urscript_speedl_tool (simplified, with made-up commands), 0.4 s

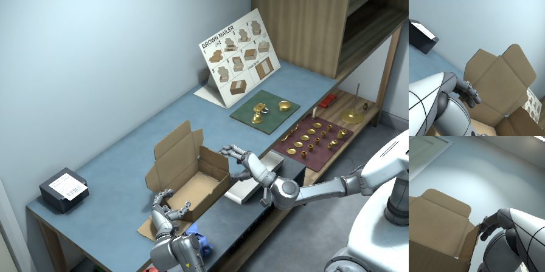R 49 1206 1285, -83 36 43, -22 -92 33, 77, tips 11 5 134, 26 99 136, 7 98 135, -10 44 72. L -111 1217 1132, 56 14 82, 82 6 -57, 55, tips 13 -17 134, 25 -88 135, 8 -88 135, -10 -43 70. Base. Camera 1289, -1 64 77, 100 2 0

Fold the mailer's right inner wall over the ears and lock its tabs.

right: speedl(in_tool([0.021, -0.002, 0.011, 0.20, 0.15, -0.50]), a=5)
right: rq_move(126)
right: set_thumb([0.002, 0.034, -0.001])
right: set_index([0.000, -0.016, 0.000])
right: set_middle([0.000, -0.016, -0.002])
right: set_ring([0.000, 0.000, -0.008])
left: speedl(in_tool([0.000, 0.000, 0.000, 0.00, 0.00, 0.00]), a=5)
left: rq_move(116)
left: set_thumb([0.000, 0.000, 0.000])
left: set_index([0.000, 0.000, 0.000])
left: set_middle([0.000, 0.000, 0.000])
left: set_ring([0.000, 0.000, 0.000])
set_base([0.000, 0.000, 0.000])
